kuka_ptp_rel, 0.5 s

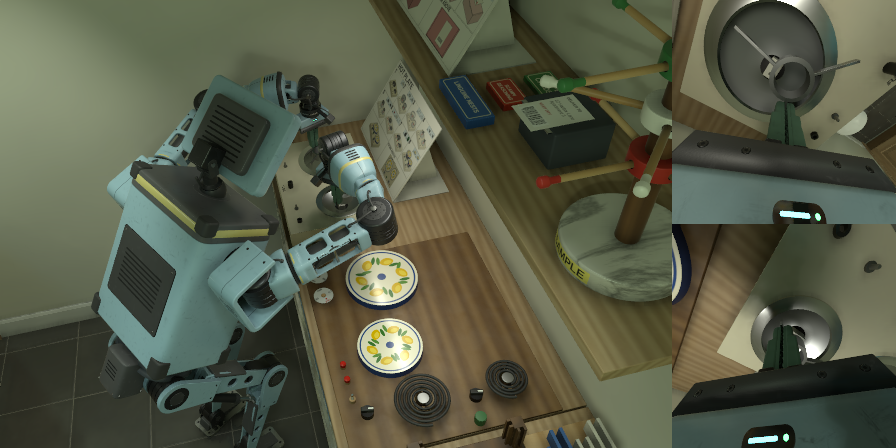R joints 138 24 -90 97 -78 93 -127, 511 -78 107, 0 0 -100, -33 94 0, 2. L joints 140 23 -97 66 -77 95 -56, 635 171 123, -1 0 -100, -99 15 1, 2. Torso joints 285. Base. Camera -423 -1165 1420, 46 54 -70, 73 -69 -6

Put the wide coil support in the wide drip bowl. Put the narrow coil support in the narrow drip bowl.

R: PTP_REL {A1 -1.47, A2 -0.49, A3 0.15, A4 0.05, A5 -1.56, A6 -0.64, A7 -7.15}
R: GRIP(0.0)
L: PTP_REL {A1 -2.52, A2 -2.23, A3 -1.00, A4 -4.85, A5 -1.30, A6 -2.02, A7 3.45}
L: GRIP(0.0)
